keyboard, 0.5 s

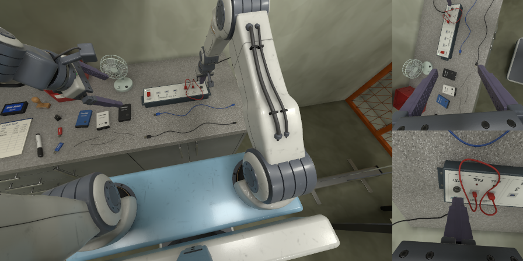R 30 627 646, -9 92 38, -98 -2 -19, 0. L -242 344 321, 18 85 50, 48 37 -80, 80. Camera 726, 0 87 49, 100 0 0

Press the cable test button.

R> a2 f13 w10
